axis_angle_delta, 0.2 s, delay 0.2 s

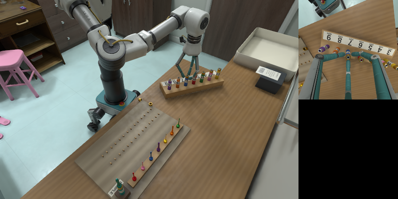R 570 -57 114, 1 2 -100, 89 46 1, 24, tips 0 -19 199, 16 9 199, -16 9 200. Base. Camera 724 -790 724, -31 60 -74, 89 45 -1

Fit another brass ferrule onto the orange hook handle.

position: -2.2 -3.1 3.0; rotation: 0.03 0.01 1.00 3.2; gripper: 2.4; thumb: 0.0 0.1 0.0; index: -0.1 -0.1 0.0; middle: -0.1 0.0 0.0
base: 0.0 0.0 0.0
